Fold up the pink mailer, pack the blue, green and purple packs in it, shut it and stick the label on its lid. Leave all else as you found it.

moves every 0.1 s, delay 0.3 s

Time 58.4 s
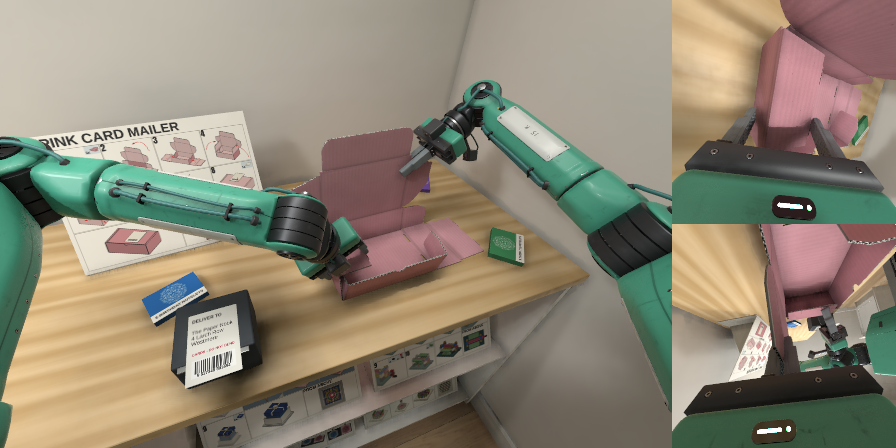C540 R535576387424559472536501407003e607566317 L506606346535583544579449533080e395547328

L502502491494483495504
L501503491494484495500
L500502492495485496500
L500501495497490497500
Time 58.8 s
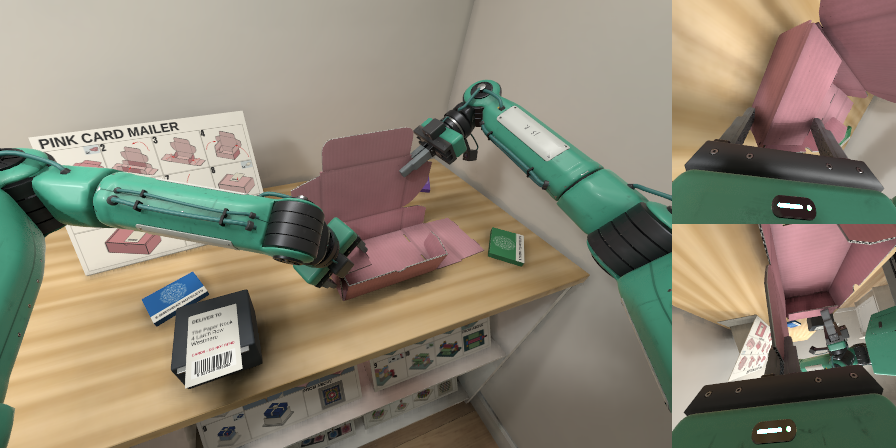C540 R535576387424559472536501407003e607566317 L507606343535583544562444556088e395551328

hold
hold
hold
hold
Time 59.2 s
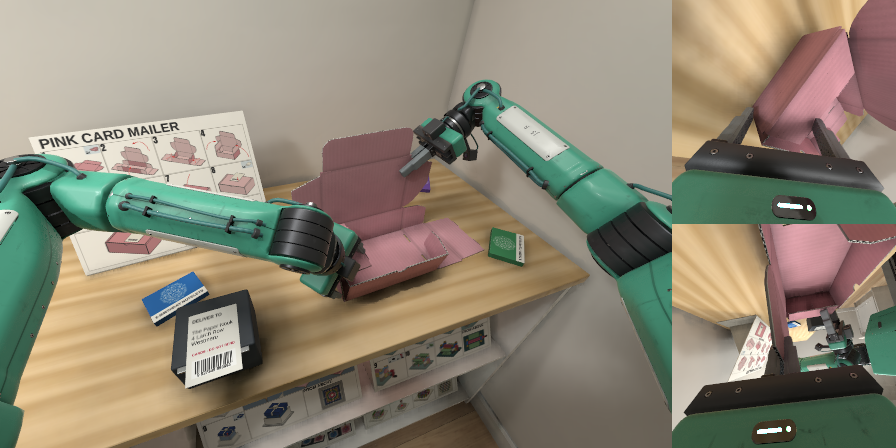C540 R535576387425559471536501407003e607566317 L507607340532583545547445569088e397553329

hold
L499500499
hold
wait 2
L501499497501494500500e507508504
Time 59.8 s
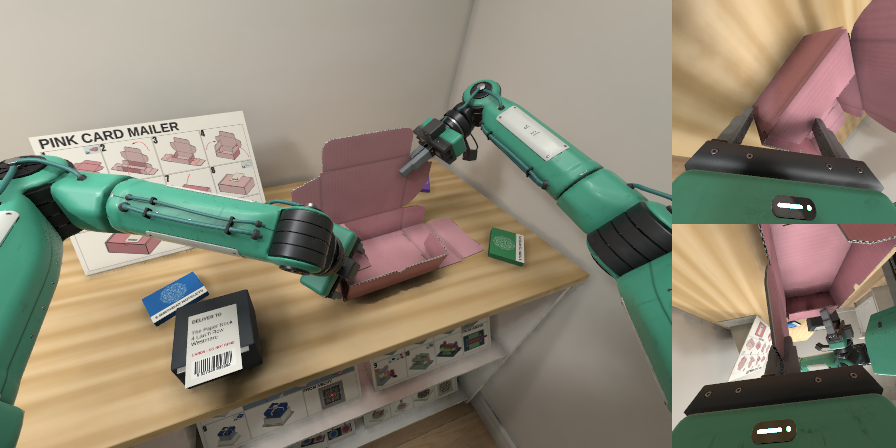C540 R535576387425559471536501407003e607566317 L507607340532583545548445568088e397553329

L502498496502487500500e516516507
Re496504502 L502499499501485500500e519522508
L501501504499485501500e518537506
L499499509498485501500e517548503
L498501508498486501500e518553500
